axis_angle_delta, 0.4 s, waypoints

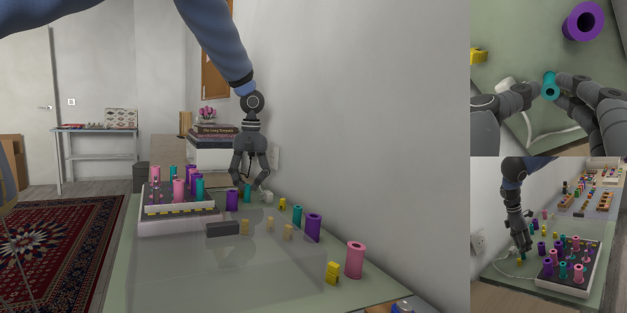R 856 -20 62, 0 0 -100, -86 51 0, 15, tips 0 -20 177, 15 17 178, -15 17 178. Base. Camera 556 -750 301, 32 93 -18, 95 -32 4

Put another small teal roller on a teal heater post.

position: 0.0 0.0 0.2; gripper: 0.0; thumb: 0.0 1.6 -0.7; index: 0.0 -1.1 -0.5; middle: 0.0 -1.2 -0.5
base: 0.0 0.0 0.0
